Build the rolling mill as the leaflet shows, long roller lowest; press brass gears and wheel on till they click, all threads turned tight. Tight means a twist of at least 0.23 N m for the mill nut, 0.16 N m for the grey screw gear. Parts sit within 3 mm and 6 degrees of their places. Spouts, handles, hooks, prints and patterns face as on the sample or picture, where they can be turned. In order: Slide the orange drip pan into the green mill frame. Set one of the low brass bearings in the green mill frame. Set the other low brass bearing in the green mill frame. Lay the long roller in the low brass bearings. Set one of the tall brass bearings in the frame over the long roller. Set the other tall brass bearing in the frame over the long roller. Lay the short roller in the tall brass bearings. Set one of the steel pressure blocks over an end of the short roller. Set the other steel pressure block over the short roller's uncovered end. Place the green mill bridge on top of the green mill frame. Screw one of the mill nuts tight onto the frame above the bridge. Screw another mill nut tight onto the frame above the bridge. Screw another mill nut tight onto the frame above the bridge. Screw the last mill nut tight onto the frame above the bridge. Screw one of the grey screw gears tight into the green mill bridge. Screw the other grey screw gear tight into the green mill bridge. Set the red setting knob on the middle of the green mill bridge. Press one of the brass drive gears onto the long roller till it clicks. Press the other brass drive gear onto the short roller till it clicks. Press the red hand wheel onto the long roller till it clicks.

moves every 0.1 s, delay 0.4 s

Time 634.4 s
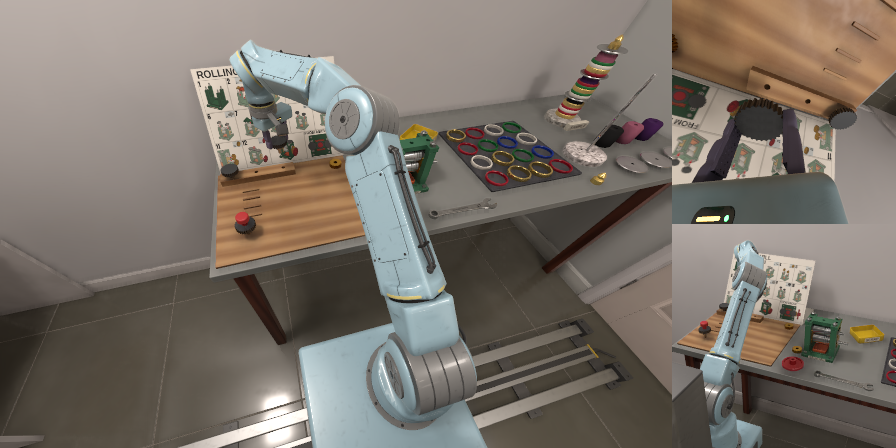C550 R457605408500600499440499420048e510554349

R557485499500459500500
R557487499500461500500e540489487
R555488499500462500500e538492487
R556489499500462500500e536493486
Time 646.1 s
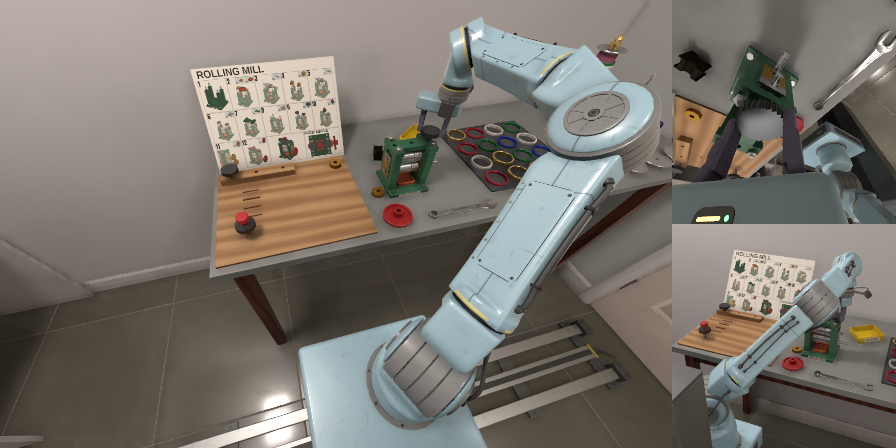C550 R570597406500600499587500450048e586545326

R490500497500550500500
R490500499500549499500
R490500501500549499500
R490500503500550500500
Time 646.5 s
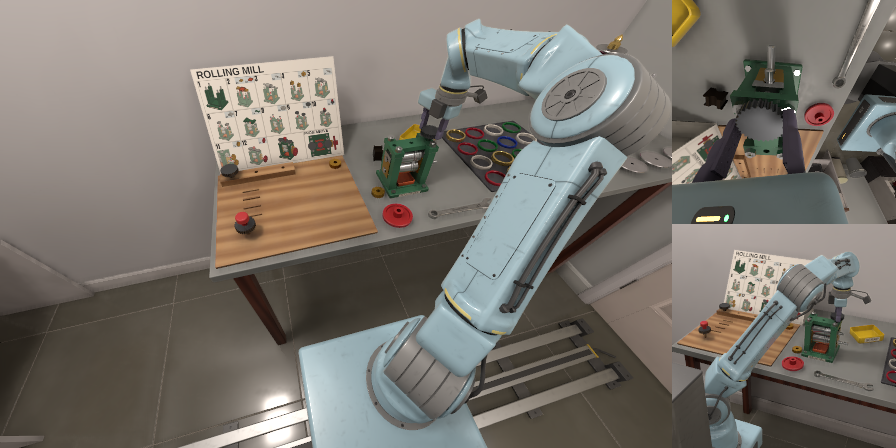C550 R567597403500600499543500410048e574536323

R491500505500549500500e489500506
R493500507500549500500e490501507
R494500508500550500500e489501508
R495500510500552500500e489502510
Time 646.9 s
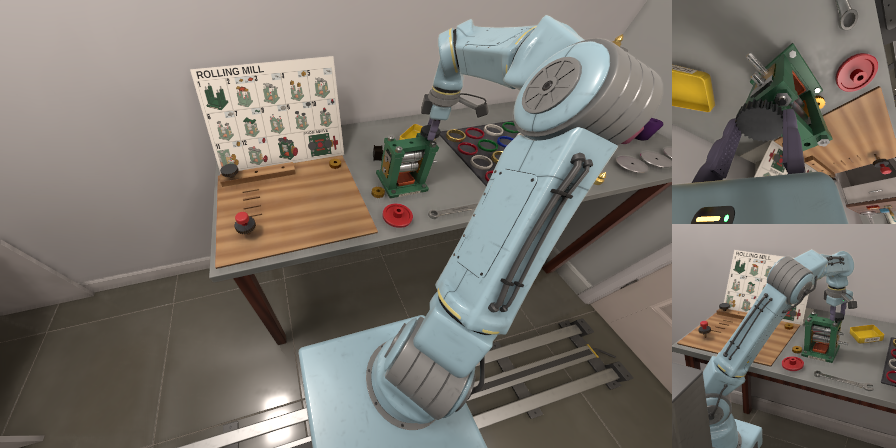C550 R563597403500600499469499405048e567533322

R497500511500552500500e490504510
R500500511500552500500
R502500511500551500500
R504500511500554500500
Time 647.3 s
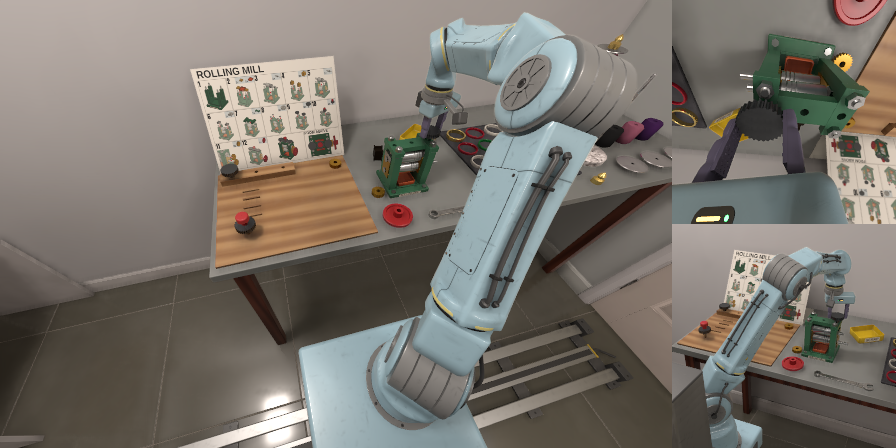C550 R559597406500600499412500452048e562533325

R506500510500555500500
R509500509500556500500
R510500507500556500500
R512500505500557500500e497504506
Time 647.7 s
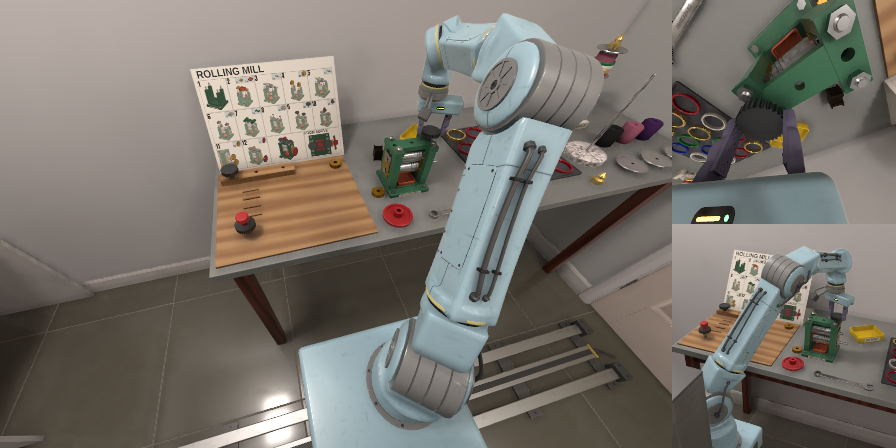C550 R559597410500600499404500528048e557534329

R512500502500556500500e498503504
R513500500500556500500e496501502
R512500497500555500500
R511500495500554500500
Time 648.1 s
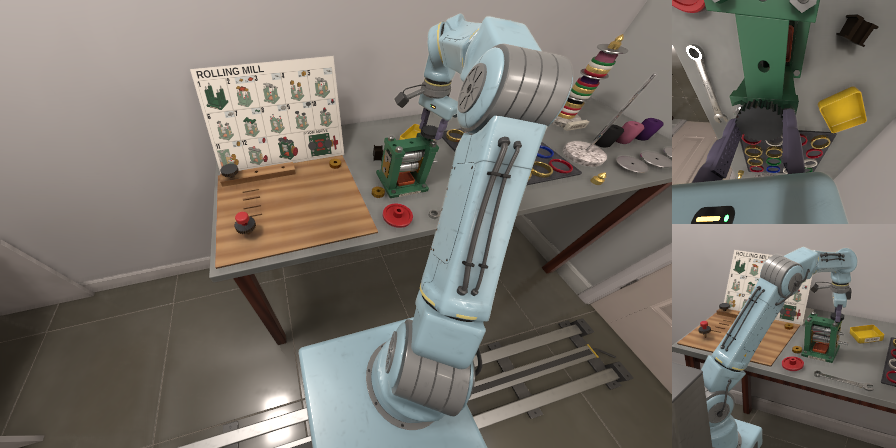C550 R562597414500600500458500591048e553536333

R510500493500554500500
R508500491500552500500
R506500490500553500500
R504500489500553500500
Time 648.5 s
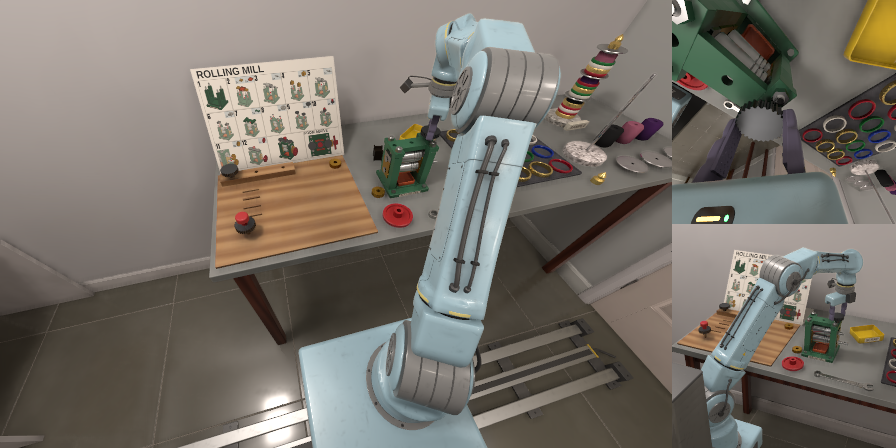C550 R567597414500600500540500592048e552537334

R502500489500553500500e491493493
R499500489500552500500e491494493
R498500490500548500500e489495494
R498500494500529500500
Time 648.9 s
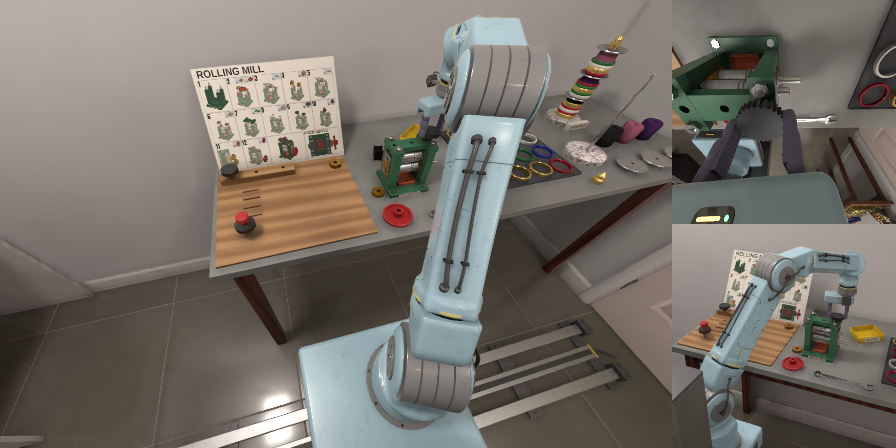C550 R570597411500600500594500533048e547535333

hold
R500500499500501500500
hold
R500500500500500500510
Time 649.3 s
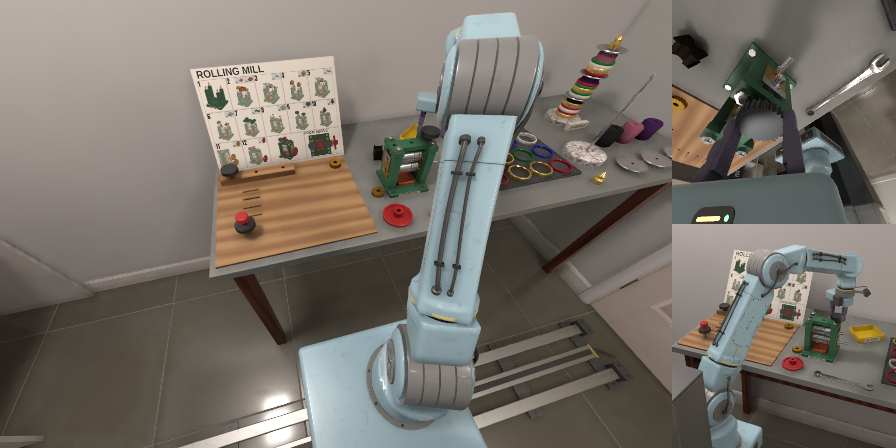C550 R570597406500600500591500458048e543532330

R500500500500500500509
hold
hold
R500500500500496500500
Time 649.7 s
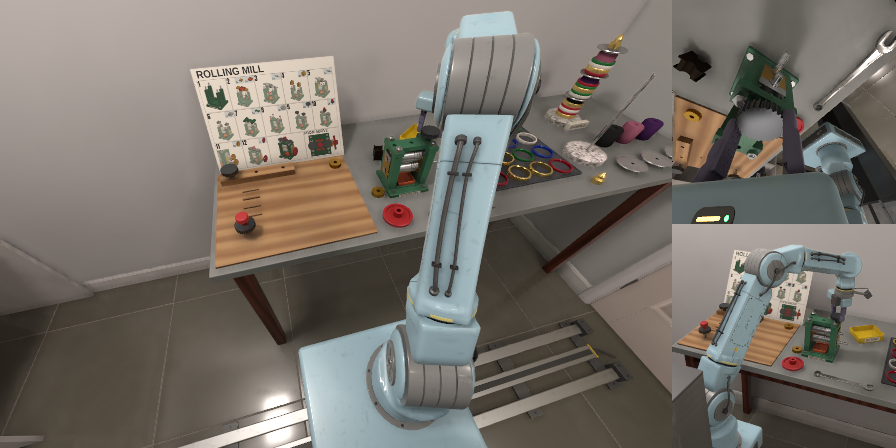C550 R570597406500600500586500450048e542532330

R503500504500478500500
R506500508500459500500
R505500511500450500500
R501500512500447500500
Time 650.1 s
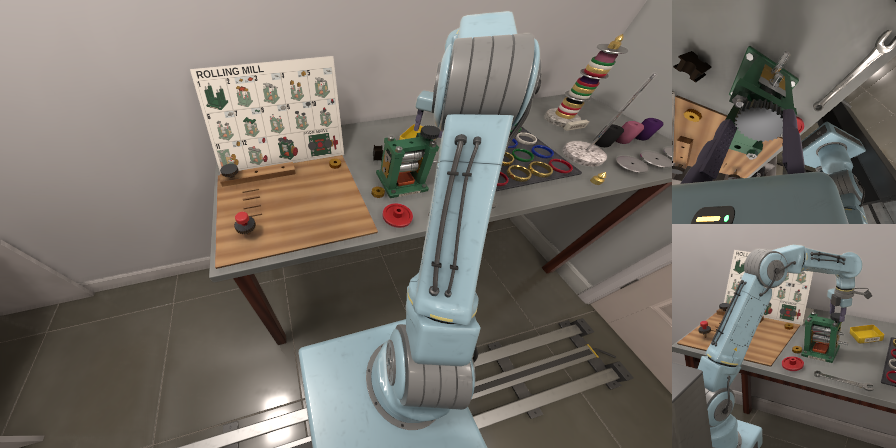C550 R570597406500600500586500450057e542532330

R497501512499447500500
R495501512499446500500
R492500511500447500500e511506506
R490500509500445500500e511504504
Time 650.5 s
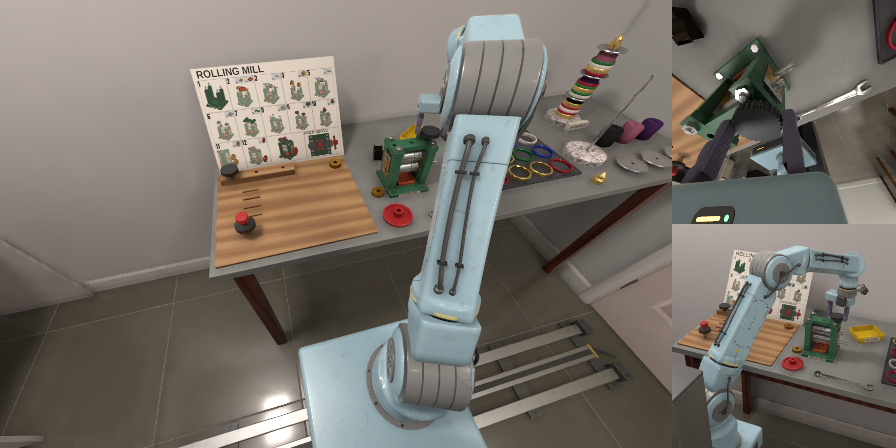C550 R571596409500600500600500500057e546534332

R488500506500445500500
R486500504500444500500
R486500501500444500500
R487500498500444500500
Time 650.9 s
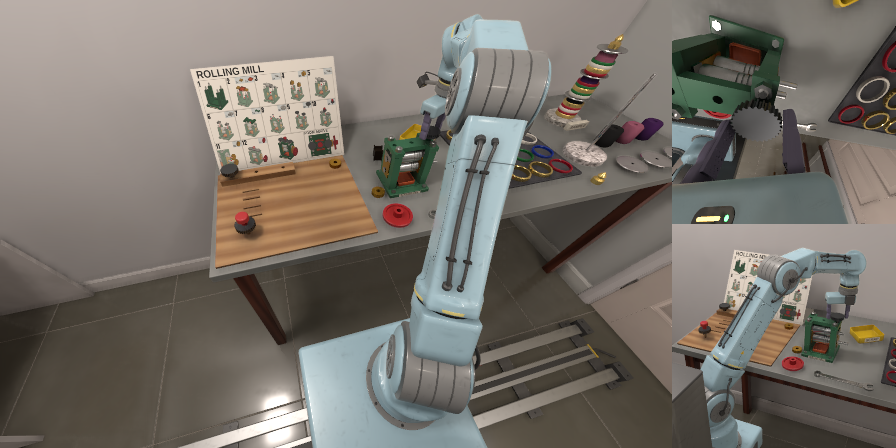C550 R569597414500600499568500573057e551537335

R488500495500445500500
R489500493499444500500
R491500491500445500500e509496491
R492500489500445500500e511494488
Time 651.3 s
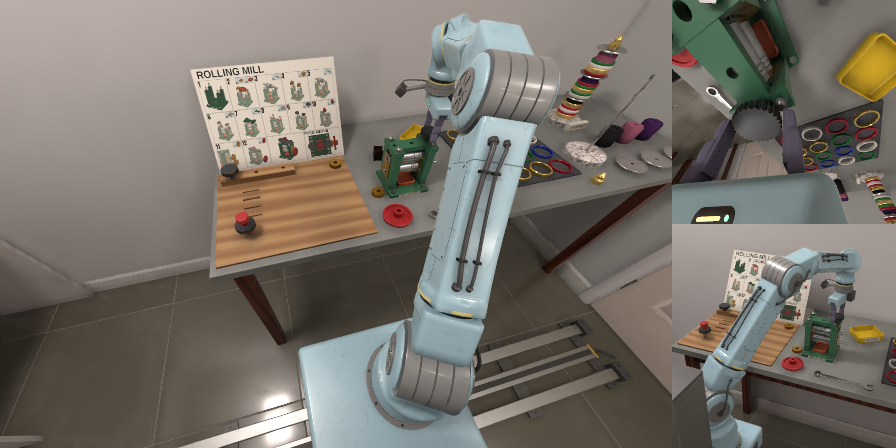C550 R564597416500600500490500600057e553538335

R495499487500447500500
R497500487500446500500
R501500487500446500500
R503500488500448500500
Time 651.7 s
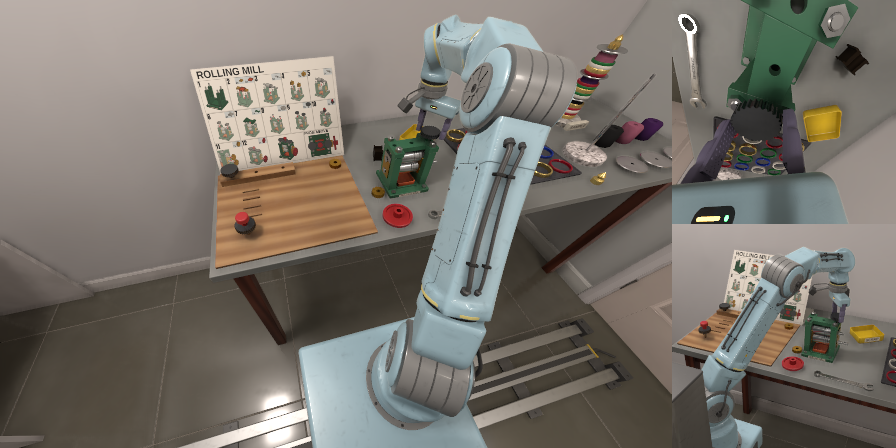C550 R559597413500600499419500558057e556536332

R506500488500448500500
R508500490500449500500e515499491
R509500492500450500500e516501493
R510500494499452500500e514502494
